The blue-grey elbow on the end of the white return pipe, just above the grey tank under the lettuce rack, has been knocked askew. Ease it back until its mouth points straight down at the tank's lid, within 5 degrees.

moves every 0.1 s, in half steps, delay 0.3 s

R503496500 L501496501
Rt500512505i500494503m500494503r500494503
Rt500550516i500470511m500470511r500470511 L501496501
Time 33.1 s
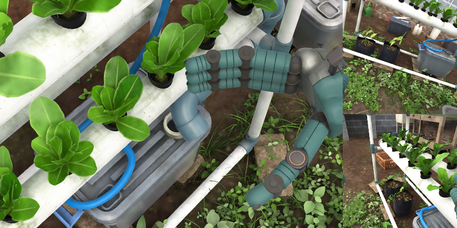C562 R522713350408507461461499592201t500381732i537616735m500616735r463616735e563602397 L531769150428507569562463569202t500620732i537383734m500383734r463383734e635671138

Rt500603513i500435516m500435516r500435516
Rt500643490i500420513m500420513r500420513
Rt500642462i500427504m500427504r500427504
Rt500598459i500456499m500456499r500456499
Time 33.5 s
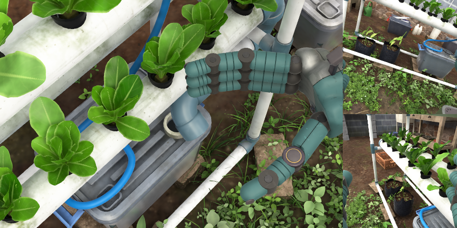C562 R522713350408507461461499592141t500420746i537590745m500590745r463590745e563602397 L531769150428508569562463569202t500620732i537383734m500383734r463383734e635671138

Rt500542477i500486499m500486499r500486499
Rt500519489i500498499m500481497r500498499
Rt500511491i500493487m500464484r500493487
Rt500489499i500488459m500459457r500488459
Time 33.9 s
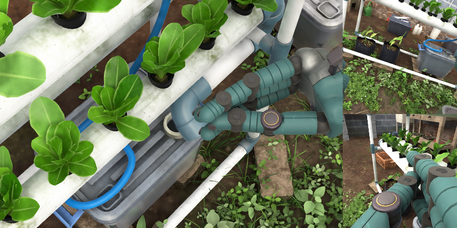C562 R522713350408507461461499592000t500528731i537522750m500548752r463522750e563602397 L531769150428508569562463569202t500620732i537383734m500383734r463383734e635671138

Rt500476499i500497432m500470431r500497432
Rt500470501i500507439m500475431r500507439
Rt500466509i500506465m500469442r500506465
Rt500482505i500507493m500484468r500507493
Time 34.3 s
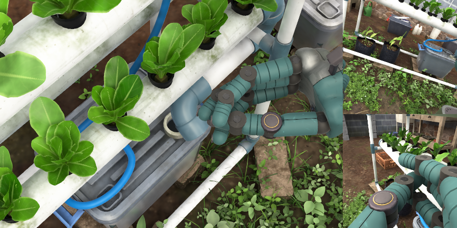C562 R522713350408507461461499592000t500530723i537506711m500547734r463506711e563602397 L531769150428508569562463569202t500620732i537383734m500383734r463383734e635671138

Rt500492501i500504496m500501494r500504496
Rt500497500m500502496
R504506501499504499500t500498501m500499495
R510522504499510493500t500500501
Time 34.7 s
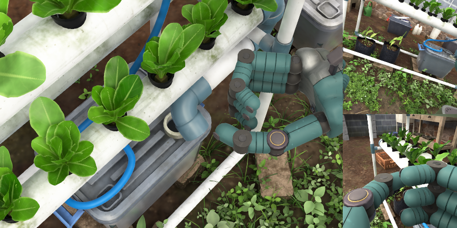C562 R522713350408507461461499592000t500500730i537516677m500521679r463516677e563602397 L531769150428508569562463569202t500620732i537383734m500383734r463383734e635671138

R517544511497520489500m500498499
R521560515496528484500t500501501
R524572518496534482500m500499499
R523574517496536479500
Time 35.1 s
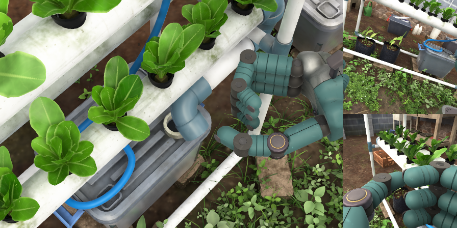C562 R523718352406511467467501594000t500498731i537518673m500520674r463518673e564605397 L531769150428508569562463569202t500620732i537383734m500383734r463383734e635671138

R523576520496536476500t500501500
R519574521496536476500m500499500
R517574522496534476500
R514574523496534476500
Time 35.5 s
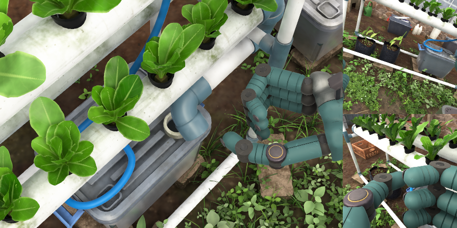C562 R527734356403522490491508599000t500499732i537518673m500519673r463518673e571615398 L531769150428508569562463569202t500620732i537383734m500383734r463383734e635671138

R512574525496534476500 L503496500
R509574525496536476500e494528492
R506574528496536476500e463528481
R500574528496534476500e457524478
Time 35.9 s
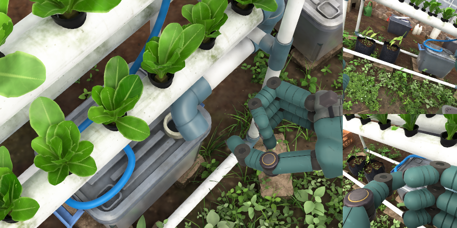C562 R530750362408537511516511598000t500499731i537518673m500518673r463518673e575623398 L531769150428508569562463569202t500620732i537383734m500383734r463383734e635670138

R492572531496534476500e469516483
R490570535496536476500
R485566538494536475500
R476562541494536475500
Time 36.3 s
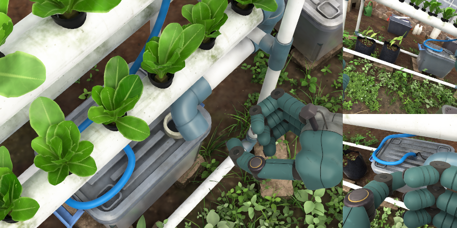C562 R530767368419550531540510591000t500499731i537518673m500518673r463518673e570630395 L531769150428508569562463569202t500620732i537383734m500383734r463383734e635671138

R468556544496534476500
R462550544494532477500
R464536537496526482500
R471520527497518486500
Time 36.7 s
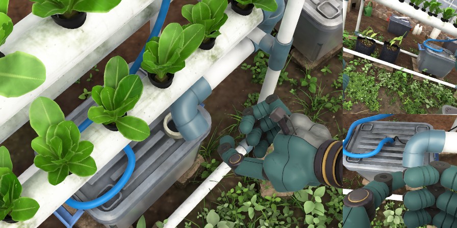C562 R527781377437562547563505578000t500499731i537518673m500518673r463518673e566631393 L531769150428508569562463569202t500620732i537383734m500383734r463383734e635670138

R483506514497510492500
R492498506
hold
hold
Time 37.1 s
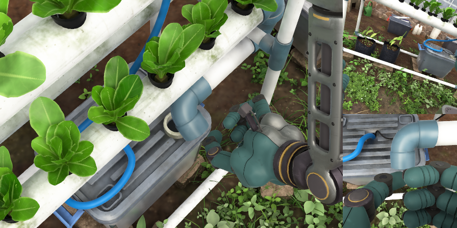C562 R521788383450569553573500568000t500499731i537518673m500518673r463518673e561630391 L531769150428508569562463569202t500620732i537383734m500383734r463383734e635670138

hold
R501496501
hold
R501492501
hold
R503494500
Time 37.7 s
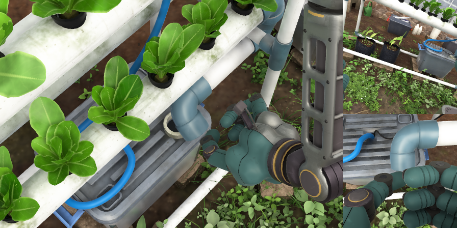C562 R521788383451569553573500568000t500499731i537518673m500518673r463518673e560629391 L531769150428508569562463569202t500620732i537383734m500383734r463383734e635671138

hold
hold
R496508513
R489520526
R483528534
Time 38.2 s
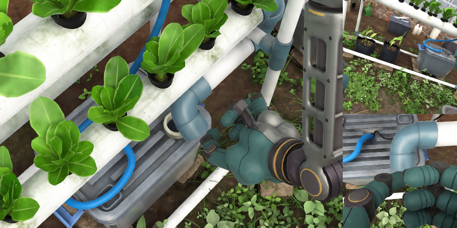C562 R521787383451569553573500568000t500499731i537518673m500518673r463518673e560628391 L531769150428508569562463569202t500620732i537383734m500383734r463383734e635671138

R485530533
R486528528
R487526521
R490526513
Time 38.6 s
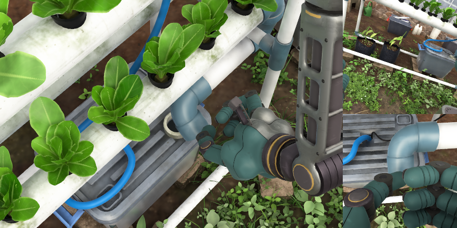C562 R518793389451569553573500568000t500499731i537518673m500518673r463518673e560631390 L531769150428508569562463569202t500620732i537383734m500383734r463383734e635671138

R494530509
R494532509t500500501
R493534510
R489534511t500498502
